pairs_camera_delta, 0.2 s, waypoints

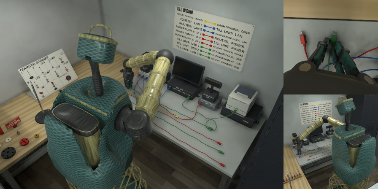R -117 -82 2084, -2 71 70, 82 -39 42, 22. Base. Camera 1314, -3 -76 -65

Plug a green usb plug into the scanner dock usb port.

position x=+2 y=+2 z=+0 | base forward=+0 left=+0 turn_left=+0.0
